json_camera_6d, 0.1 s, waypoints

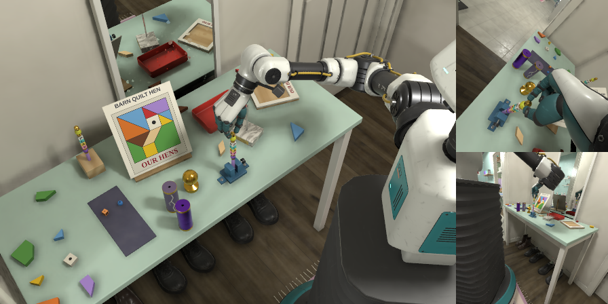R 13 -57 1344, 2 62 78, -74 53 -40, 5, tips 15 32 124, 16 60 126, 6 44 72, -10 41 64, -22 40 57. Base. Camera 2019, -2 -62 -78
{"arm": {"position": [0.013, -0.057, 1.344], "rotation": [0.667, 0.577, -0.470, -0.745, 0.532, -0.403], "gripper": 0.005, "thumb": [0.015, 0.032, 0.124], "index": [0.016, 0.060, 0.126], "middle": [0.006, 0.044, 0.072], "ring": [-0.010, 0.041, 0.064], "little": [-0.022, 0.040, 0.057]}, "base": [0.000, 0.000, 0.000]}

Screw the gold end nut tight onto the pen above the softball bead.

{"arm": {"position": [0.013, -0.057, 1.343], "rotation": [0.675, 0.571, -0.466, -0.737, 0.538, -0.409], "gripper": 0.007, "thumb": [0.007, 0.032, 0.124], "index": [0.023, 0.060, 0.126], "middle": [0.006, 0.044, 0.072], "ring": [-0.010, 0.041, 0.063], "little": [-0.022, 0.040, 0.058]}, "base": [0.000, 0.000, 0.000]}
